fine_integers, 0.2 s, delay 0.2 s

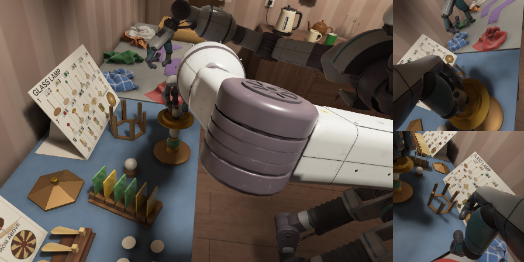R 775 -490 968, -4 3 -100, 71 70 0, 16, tips 24 33 134, 25 83 136, 9 54 93. L 658 -188 966, 1 2 -100, -69 72 1, 22, tips 21 -37 153, 33 -79 154, 9 -79 153. Base. Camera 618 588 1481, -4 -79 -61, -99 -5 14
77485,-49034,96757,-11974,-28513,-252,1554,2381,3268,13351,2543,8328,13586,867,5396,9270,65776,-18774,96628,-11692,29006,185,2196,2140,-3698,15286,3319,-7946,15402,872,-7920,15349,0,0,0

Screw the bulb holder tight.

77488,-49111,96732,-11974,-28510,-259,1579,2391,3264,13350,2518,8314,13574,869,5401,9255,65872,-18975,96735,-4091,31132,-91,698,2397,-6394,14338,3141,-6679,15012,847,-6871,14937,-5,-11,0
